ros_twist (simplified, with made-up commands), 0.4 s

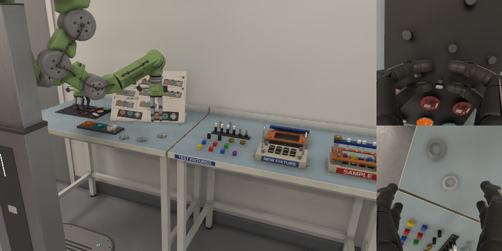R 372 -367 135, 0 0 -100, 89 46 0, 126, tips 18 -74 147, 18 74 147, -18 74 147, -18 -74 147. L 571 257 11, 0 0 -100, 97 26 0, 20, tips 19 19 131, 18 -18 130, -18 -19 131, -18 19 131. Base. Camera -878 -1041 612, 87 35 -36, 38 -92 1

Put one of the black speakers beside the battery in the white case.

right_twist: {linear: {x: 0.000, y: 0.000, z: 0.000}, angular: {x: 0.00, y: 0.00, z: 0.00}}
right_gripper: {position: 0.126}
right_thumb: {thumb_x: 0.000, thumb_y: 0.000, thumb_z: 0.000}
right_index: {index_x: 0.000, index_y: 0.000, index_z: 0.000}
right_middle: {middle_x: 0.000, middle_y: 0.000, middle_z: 0.000}
right_ring: {ring_x: 0.000, ring_y: 0.000, ring_z: 0.000}
left_twist: {linear: {x: 0.000, y: 0.001, z: 0.015}, angular: {x: 0.00, y: 0.00, z: 0.00}}
left_gripper: {position: 0.022}
left_thumb: {thumb_x: 0.000, thumb_y: -0.005, thumb_z: 0.000}
left_index: {index_x: 0.000, index_y: 0.000, index_z: 0.000}
left_middle: {middle_x: 0.000, middle_y: 0.003, middle_z: 0.000}
left_ring: {ring_x: 0.000, ring_y: -0.003, ring_z: 0.000}
cmd_vel: {linear: {x: 0.000, y: 0.000}, angular: {z: 0.000}}
